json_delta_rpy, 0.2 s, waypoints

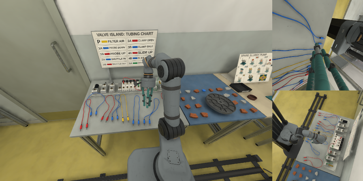R 417 48 98, -49 5 -87, -53 -81 25, 28. Base. Head -5 44. Camera 22 162 633, 72 -6 -69, -9 -100 0

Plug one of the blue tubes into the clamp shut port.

{"arm": {"position": {"x": -21.4, "y": -15.2, "z": -15.0}, "rotation": {"roll": 0.4, "pitch": 4.5, "yaw": -0.5}}}
